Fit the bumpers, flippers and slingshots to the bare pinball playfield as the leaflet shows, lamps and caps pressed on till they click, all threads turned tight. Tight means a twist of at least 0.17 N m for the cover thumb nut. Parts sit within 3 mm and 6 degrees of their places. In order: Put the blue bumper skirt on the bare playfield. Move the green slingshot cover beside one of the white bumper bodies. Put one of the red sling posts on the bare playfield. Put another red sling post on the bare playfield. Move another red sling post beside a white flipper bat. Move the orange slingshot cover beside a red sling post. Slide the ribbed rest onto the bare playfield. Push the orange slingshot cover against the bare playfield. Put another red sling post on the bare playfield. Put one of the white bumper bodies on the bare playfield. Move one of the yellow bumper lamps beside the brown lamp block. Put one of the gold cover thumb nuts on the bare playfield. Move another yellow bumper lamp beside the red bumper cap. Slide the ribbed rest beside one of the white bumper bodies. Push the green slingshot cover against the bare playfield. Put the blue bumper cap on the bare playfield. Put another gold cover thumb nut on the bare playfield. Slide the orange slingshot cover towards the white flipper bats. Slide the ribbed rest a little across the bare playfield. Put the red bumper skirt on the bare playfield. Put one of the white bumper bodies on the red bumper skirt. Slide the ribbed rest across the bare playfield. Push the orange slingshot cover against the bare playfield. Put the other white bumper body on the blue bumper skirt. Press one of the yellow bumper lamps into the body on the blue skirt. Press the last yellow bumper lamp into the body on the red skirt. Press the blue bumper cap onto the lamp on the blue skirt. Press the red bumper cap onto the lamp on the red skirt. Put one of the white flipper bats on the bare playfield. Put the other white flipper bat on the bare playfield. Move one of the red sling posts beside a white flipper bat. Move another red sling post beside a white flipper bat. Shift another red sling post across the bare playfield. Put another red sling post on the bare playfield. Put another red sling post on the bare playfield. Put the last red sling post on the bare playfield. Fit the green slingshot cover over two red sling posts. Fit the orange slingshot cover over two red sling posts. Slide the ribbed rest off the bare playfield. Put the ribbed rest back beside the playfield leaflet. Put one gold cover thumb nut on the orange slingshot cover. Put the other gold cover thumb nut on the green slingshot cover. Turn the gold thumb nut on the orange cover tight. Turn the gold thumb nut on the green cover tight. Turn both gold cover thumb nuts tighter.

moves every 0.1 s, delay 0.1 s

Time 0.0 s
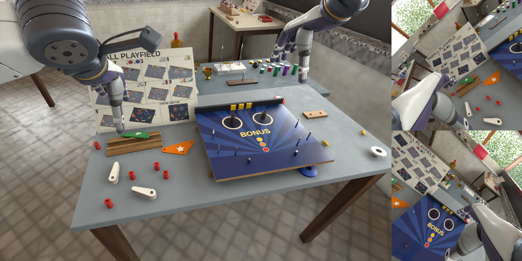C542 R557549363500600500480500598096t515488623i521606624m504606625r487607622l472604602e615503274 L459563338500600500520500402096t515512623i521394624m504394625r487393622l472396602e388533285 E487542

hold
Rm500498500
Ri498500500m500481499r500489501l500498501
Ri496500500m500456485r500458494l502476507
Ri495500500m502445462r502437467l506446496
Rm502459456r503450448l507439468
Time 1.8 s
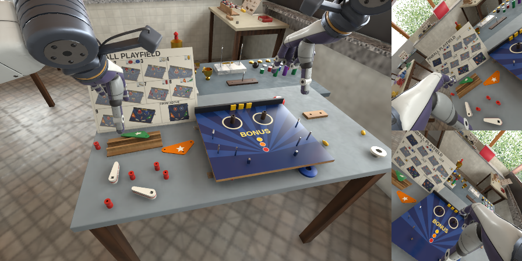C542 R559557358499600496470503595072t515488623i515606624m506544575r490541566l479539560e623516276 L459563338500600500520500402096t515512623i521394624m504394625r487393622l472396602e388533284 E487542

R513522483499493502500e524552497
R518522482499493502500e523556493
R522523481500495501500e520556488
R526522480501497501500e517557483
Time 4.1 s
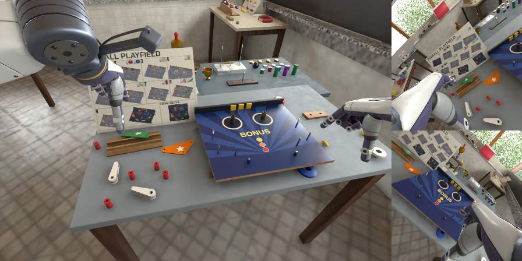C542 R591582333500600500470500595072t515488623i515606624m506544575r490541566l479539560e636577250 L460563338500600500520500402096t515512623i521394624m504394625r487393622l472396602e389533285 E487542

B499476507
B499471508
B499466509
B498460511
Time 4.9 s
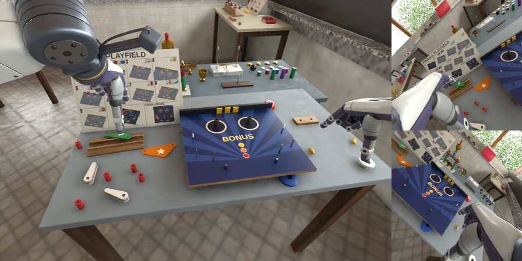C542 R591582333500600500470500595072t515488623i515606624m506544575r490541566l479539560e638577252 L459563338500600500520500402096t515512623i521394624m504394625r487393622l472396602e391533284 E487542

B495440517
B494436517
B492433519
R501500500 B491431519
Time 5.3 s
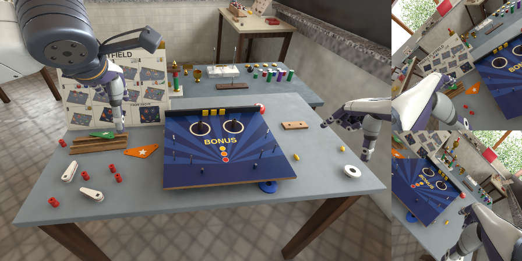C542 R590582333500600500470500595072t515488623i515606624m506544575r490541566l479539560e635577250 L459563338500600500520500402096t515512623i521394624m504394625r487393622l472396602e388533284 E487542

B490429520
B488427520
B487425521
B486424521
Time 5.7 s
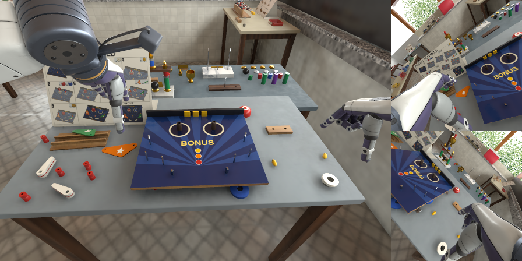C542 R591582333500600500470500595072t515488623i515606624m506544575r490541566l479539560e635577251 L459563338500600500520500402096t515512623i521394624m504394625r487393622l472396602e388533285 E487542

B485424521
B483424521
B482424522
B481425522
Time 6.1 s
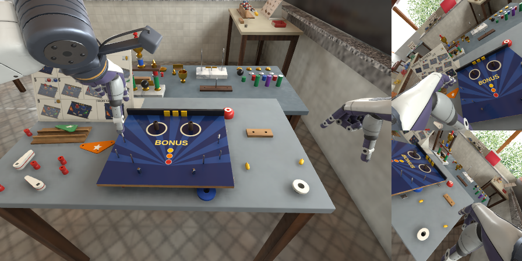C542 R591582333500600500470500595072t515488623i515606624m506544575r490541566l479539560e639576251 L459563338500600500520500402096t515512623i521394624m504394625r487393622l472396602e392533283 E487542

B480426521
B479427520
B479430520
B479432520
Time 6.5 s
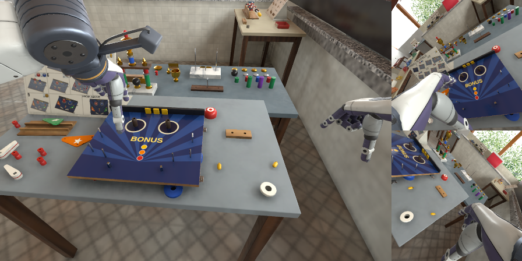C542 R590582333500600500470500595072t515488623i515606624m506544575r490541566l479539560e639577251 L459563338500600500520500402096t515512623i521394624m504394625r487393622l472396602e391533283 E487542

B479435519
B478438518
B478441518
B479445516
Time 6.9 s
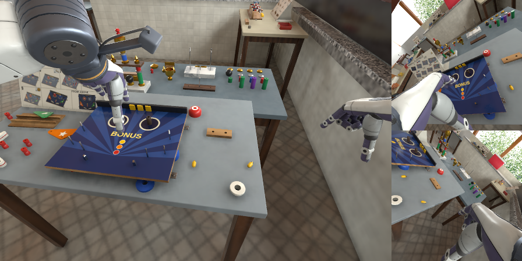C542 R590582333500600500470500595072t515488623i515606624m506544575r490541566l479539560e638576251 L459563338500600500520500402096t515512623i521394624m504394625r487393622l472396602e391533283 E487542

B480448515
B481453514
B482457513
B483462512
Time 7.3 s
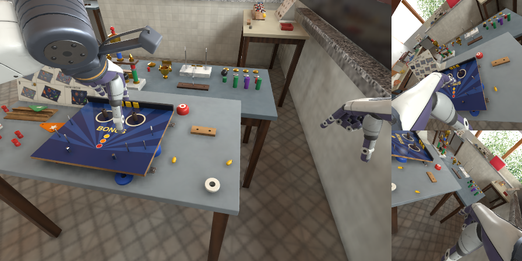C542 R590582333499600500470500595072t515488623i515606624m506544575r490541566l479539560e637577250 L459563338500600500520500402096t515512623i521394624m504394625r487393622l472396602e390533283 E487542

B485466510
B487471509
B489476507
B491481506
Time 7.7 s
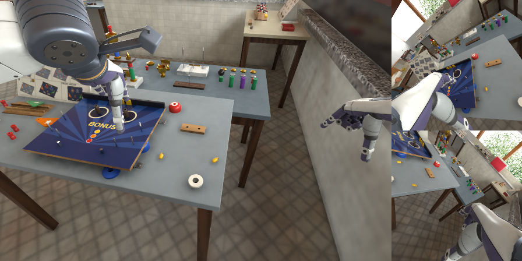C542 R590582333499600500470500595072t515488623i515606624m506544575r490541566l479539560e636577250 L459563338500600500520500402096t515512623i521394624m504394625r487393622l472396602e389533284 E487542

B493486505
B495491503
hold
hold
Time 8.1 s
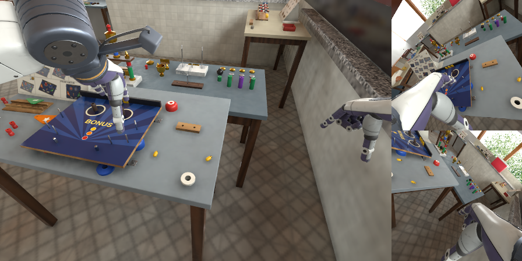C542 R590582333499600500470500595072t515488623i515606624m506544575r490541566l479539560e635577251 L459563338500600500520500402096t515512623i521394624m504394625r487393622l472396602e388533285 E487542

hold
hold
hold
hold
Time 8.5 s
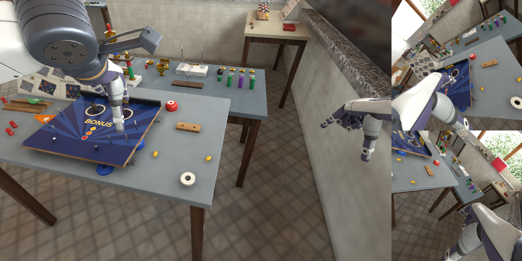C542 R591582333500600500470500595072t515488623i515606624m506544575r490541566l479539560e635577250 L459563338500600500520500402096t515512623i521394624m504394625r487393622l472396602e388533284 E487542

hold
hold
E501500
E514497
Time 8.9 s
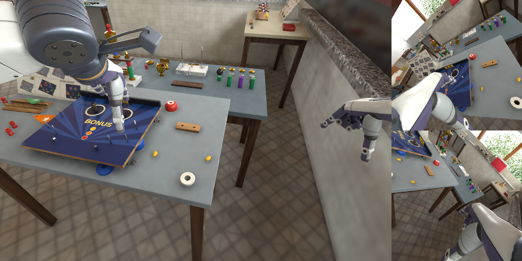C542 R590582333500600500470500595072t515488623i515606624m506544575r490541566l479539560e635577250 L459563338500600500520500402096t515512623i521394624m504394625r487393622l472396602e388533284 E487542

E542491
E574483
E597478
E599477
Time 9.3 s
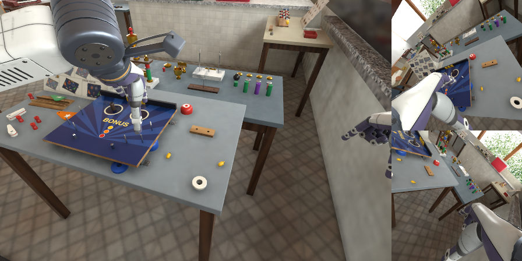C539 R612583308500600500494500600072t515488623i515606624m506544575r490541566l479539560e636578217 L486564344500600500497500400096t515512623i521394624m504394625r487393622l472396602e404534309 E501539

E578482
hold
hold
hold
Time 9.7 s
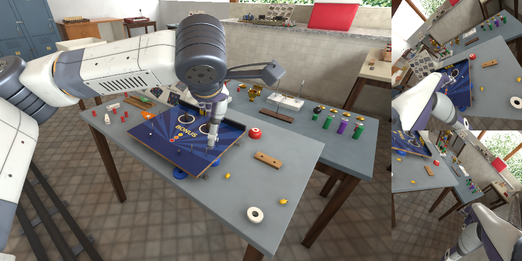C535 R629584276500600500519500598072t515488623i515606624m506544575r490541566l479539560e629579182 L516566343500600500471500404096t515512623i521394624m504394625r487393622l472396602e428535330 E516535

hold
hold
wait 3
Li498500500m500512501r500507501l500501501
Li496500500m500543488r500533498l502518507
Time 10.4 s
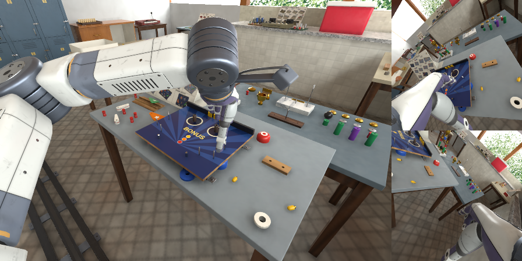C535 R629584274500600500521500598072t515488623i515606624m506544575r490541566l479539560e628579180 L518566343500600500470500405096t515512623i521394624m504394625r487393622l472396602e429535331 E517535

Li495500500m501558464r502561474l505549500
Lm502543455r502554453l507562474
Li498500500m502519466r504530452l505542454
Lr502507474l503514462
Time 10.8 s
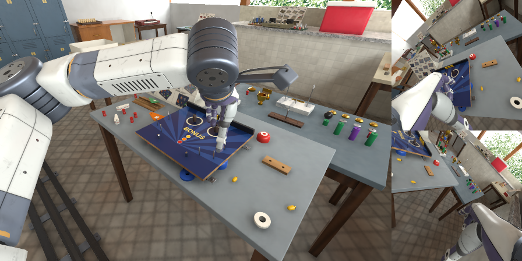C535 R629584274500600500521500598072t515488623i515606624m506544575r490541566l479539560e628579180 L518566343500600500470500405073t515512623i516396624m505454586r490458586l477456591e429535331 E517535

Lm500502493r500501492l501500481
Lm500500495r500500495l501500493
R499500499 L497500501500498499500t500490501i500510501m500500497r500499495
R496500496 L492500504501494496500t500488501i500511501
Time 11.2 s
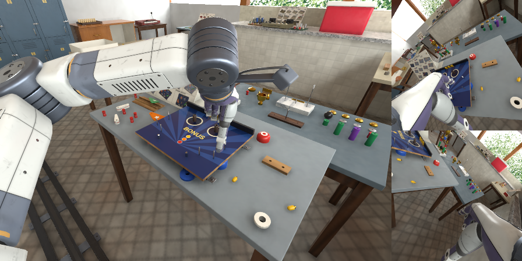C535 R629584274500600500521500598072t515488623i515606624m506544575r490541566l479539560e628579180 L518566343500600500470500405072t515512623i515395624m506456575r490460568l479461561e429536331 E517535

R495500495 L485500508502486492500t500486501i500513501
L476501513504478487500t500496501i500504501
L469503517505471483500t500486501i500516501m500500498r500500498l500499498
L467506518505468481500t500496500i500503500m500500499r499500500l500499500
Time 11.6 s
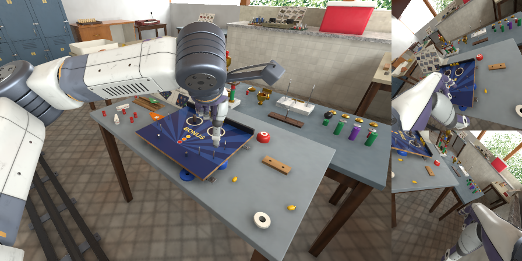C535 R628584273500600501521500598072t515488623i515606624m506544575r490541566l479539560e627580180 L511566347513599505492506400051t515499625i515409626m506456574r490460566l479461560e420539329 E517535

L468508517505467480500t500484499i500514499m500500498r500500499l500500499
L470511516506466480500t500503499i500496499m500500501r500500501l500500501e480514494
L472515515506466481500e483513495
L474519513505466481500l500500501
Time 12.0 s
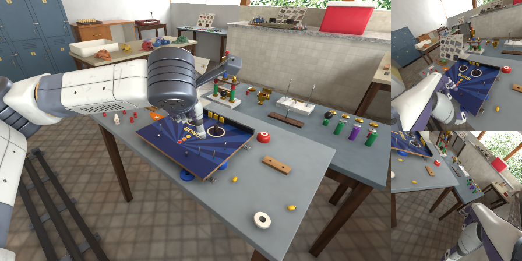C535 R628584273500600500521500598072t515488623i515606624m506544575r490541566l479539560e628580180 L500569354533592522538508408038t515489625i515417625m506456573r490460565l479461559e412545327 E517535

L476525513505470482500
L476534514504477486500
L477545514502485492500
L482554511501493496500e484525493
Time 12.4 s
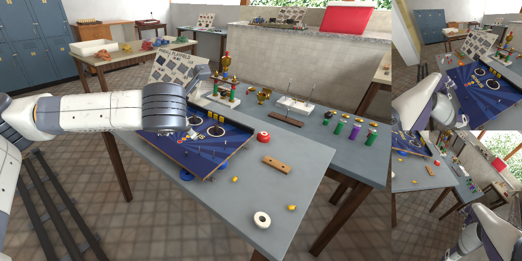C535 R628584273500600500521500598072t515488623i515606624m506544575r490541566l479539560e627580180 L490579361541582541570501428045t515494624i515413625m506456574r490460566l479461560e406554325 E517535

L489559507e490524493
L495562503500500500500e493527495
L498561501e499528497
L499559500e503526498
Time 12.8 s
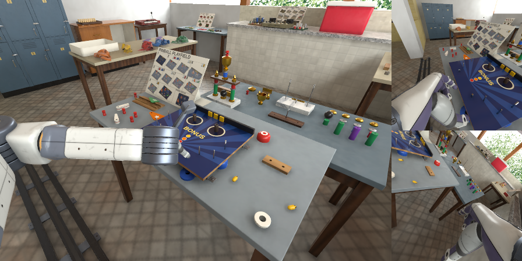C535 R628584273500600500521500598072t515488623i515606624m506544575r490541566l479539560e627580180 L486603363541581543572500431045t515494624i515413625m506456574r490460566l479461560e403564323 E517535

L500554500e503523499
L500539500e503517499
L500523500e502510499
L500510499
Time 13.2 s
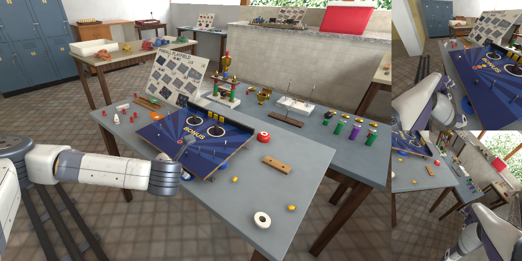C535 R628584273500600500521500598072t515488623i515606624m506544575r490541566l479539560e627580180 L486621363540581543572500431045t515494624i515413625m506456574r490460566l479461560e404571322 E517535

hold
L500500500
hold
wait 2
L504504504
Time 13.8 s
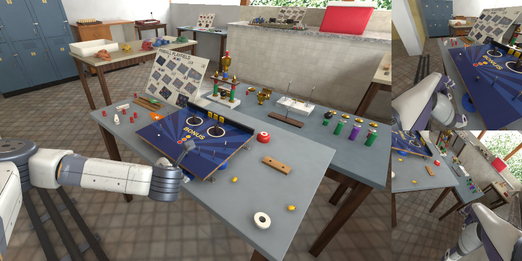C535 R628585273500600500521500598072t515488623i515606624m506544575r490541566l479539560e627580180 L486623363541581543572500431045t515494624i515413625m506456574r490460566l479461560e405572322 E517535

L508509510
L513517515
L515521518500499500500
L513521514
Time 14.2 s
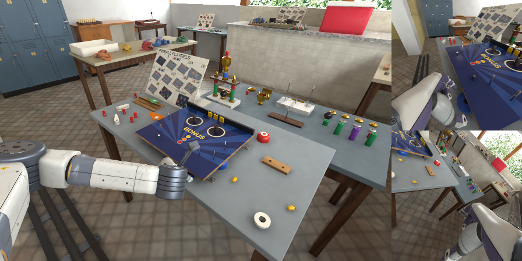C535 R628585273500600500521500598072t515488623i515606624m506544575r490541566l479539560e627580180 L491629368540581543573500431045t515494624i515413625m506456574r490460566l479461560e409575324 E517535

L509515510
L504508504
hold
hold
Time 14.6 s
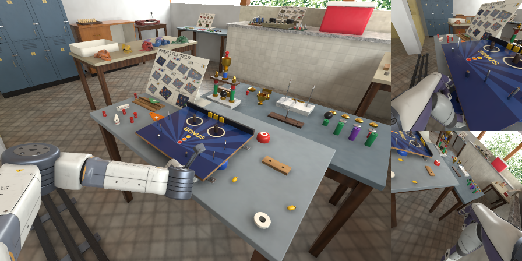C535 R628584273500600500521500598072t515488623i515606624m506544575r490541566l479539560e627580180 L493632371540581543573500432045t516495624i516413625m506456574r490460566l479461560e413577326 E517535

Lt498499500i499499500
hold
Lt499494500i500506500
Li500506500
Lt499495500
Lt499495500i500506500
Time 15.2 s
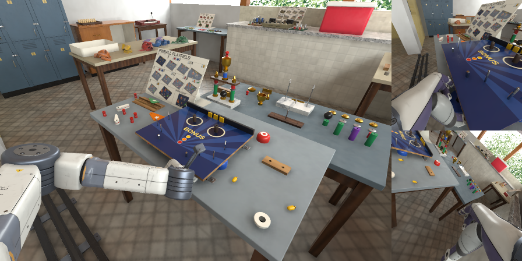C535 R628585273500600500521500598072t515488623i515606624m506544575r490541566l479539560e627580180 L493632371540581543573500432041t516491624i516416625m506456574r490460566l479461560e412577325 E517535

hold
Li499505500
Lt498496500i499505500
hold
Lt499496500i500505500
Lt499497500i500503500
Lt499493500i500507500m500500498r500500498l500500498
Lt499491499i500509499m500500497r500500497l501500497
Lt499491499m500500497
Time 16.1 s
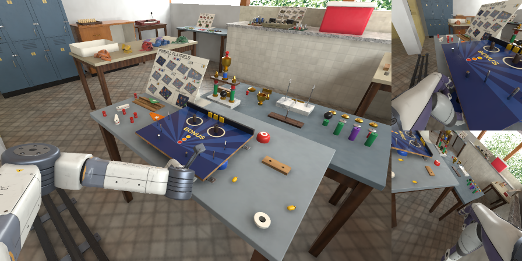C535 R628584273500600500521500598072t515488623i515606624m506544575r490541566l479539560e627580180 L493632371540581543573500432036t516489625i515420626m506456573r490460565l478461559e412577325 E517535

Lt499491499i500510499m500500497r500500497l501499497
Lm500500497r500500497
hold
Li501510499m500500497r500500497l500500498
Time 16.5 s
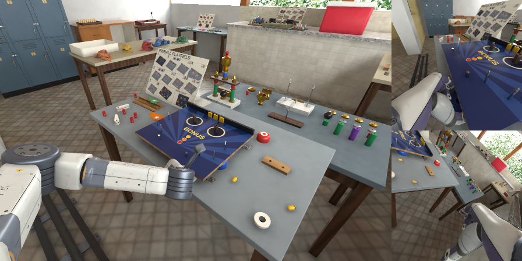C535 R628584273500600500521500598072t515488623i515606624m506544575r490541566l479539560e627580180 L493632371540581543573500432035t516488624i515421625m506456568r490460561l479460555e412577325 E517535

L499503499
L496503495m500500497r500499497l500500498e496498499
L492502491e491497497
L487502487m500500497l500499498e488497495
L485502484m500499498r499499498e486499493
